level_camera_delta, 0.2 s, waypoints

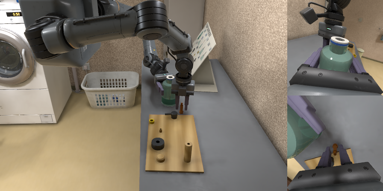R 155 616 948, 0 100 0, 98 0 -19, 28. L 115 573 1017, 24 7 -97, -97 0 -24, 79. Base. Camera 1454, -1 51 86, 100 2 0

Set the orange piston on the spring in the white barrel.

R500499501499500499478 L500500500500500500490
